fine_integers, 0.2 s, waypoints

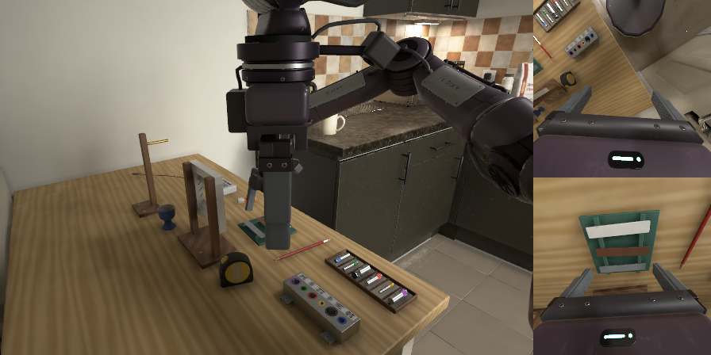R 497 -558 852, 21 15 -97, -58 82 0, 110. L 436 -83 1129, 0 0 -100, 0 100 0, 110. Camera 431 204 1275, 5 -92 -38, -100 -5 -2
49667,-55824,85174,-8779,27522,1122,11000,43610,-8312,112919,-30,-31404,-26,11000

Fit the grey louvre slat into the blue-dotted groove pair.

49862,-55625,83316,-8768,27513,1128,11000,43635,-8352,112895,-31,-31411,-13,11000
